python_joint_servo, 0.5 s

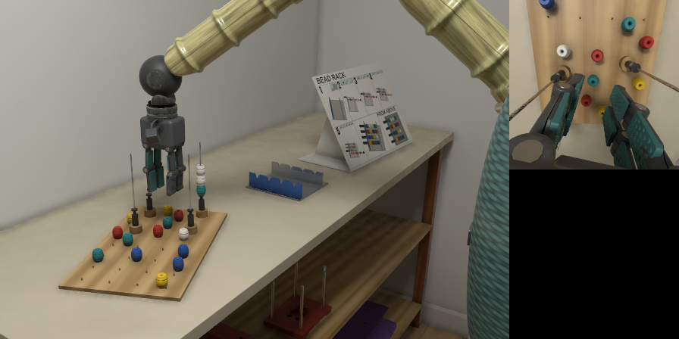R joints 136 -8 19 82 -9 -54 110, 829 29 115, 0 1 -100, 100 8 0, 36. Torso joints 559. Base. Camera 97 914 541, 47 -82 -33, -87 -50 1
arm.servo_j([2.367, -0.134, 0.335, 1.431, -0.164, -0.940, 1.916])
arm.gripper.move(0.036)
torso.move(0.559)
base.move(0.000, 0.000, 0.000)

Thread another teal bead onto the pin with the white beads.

arm.servo_j([2.286, -0.153, 0.313, 1.453, -0.176, -0.836, 1.925])
